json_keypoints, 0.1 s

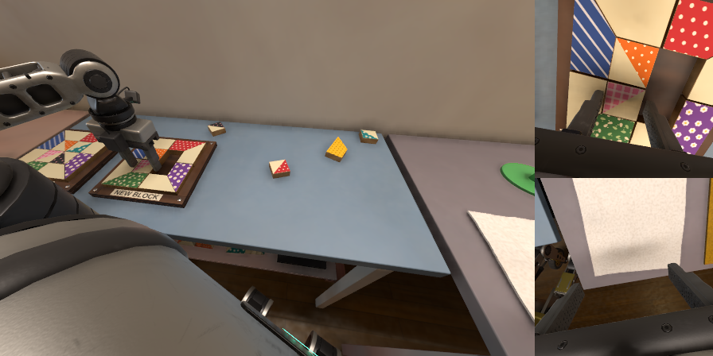R 390 -380 223, 0 0 -100, 44 -90 0, 110. L 222 483 37, -4 9 -100, 41 -91 -10, 53. Base. Head 32 48. Camera 107 42 351, 57 35 -74, 53 -85 0
{"right": {"points": [390.7, -380.0, 343.0, 361.6, -321.6, 223.1, 418.7, -438.4, 222.9]}, "left": {"points": [225.9, 472.8, 156.1, 236.5, 450.2, 33.1, 206.6, 516.7, 40.1]}, "base": [0.0, 0.0, 0.000], "head": [0.558, 0.839]}

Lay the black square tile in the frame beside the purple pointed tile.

{"left": {"points": [224.8, 474.6, 156.1, 236.8, 448.7, 32.8, 204.1, 521.6, 40.4]}}
